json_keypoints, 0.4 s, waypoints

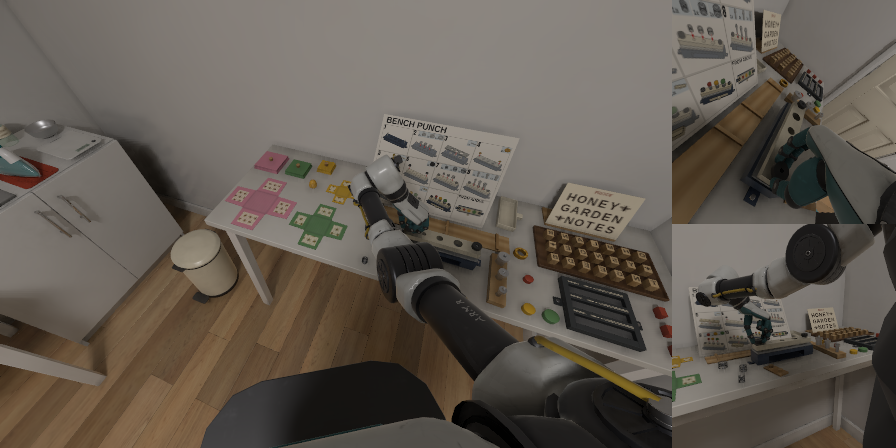R 539 -326 882, 0 0 -100, -50 -87 0, 19, tips 17 29 124, 24 63 126, 6 63 125, -10 43 56, -22 41 51. Base. Camera 72 -17 1517, 63 -11 -77, -17 -99 0
{"arm": {"points": [539.8, -325.8, 1002.3, 549.3, -309.0, 882.2, 529.7, -343.0, 882.4], "thumb": [16.8, 28.8, 124.5], "index": [24.0, 62.9, 125.9], "middle": [6.3, 63.3, 125.2], "ring": [-10.4, 43.1, 55.6], "little": [-22.0, 41.5, 50.9]}, "base": [0.0, 0.0, 0.000]}

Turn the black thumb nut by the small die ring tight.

{"arm": {"points": [539.9, -325.7, 1003.2, 543.4, -300.9, 883.1, 535.3, -350.8, 883.2], "thumb": [15.4, 22.2, 124.1], "index": [23.8, 70.1, 125.6], "middle": [6.5, 70.5, 125.0], "ring": [-10.5, 42.8, 56.5], "little": [-21.2, 40.5, 51.6]}, "base": [-0.2, -0.3, 0.000]}
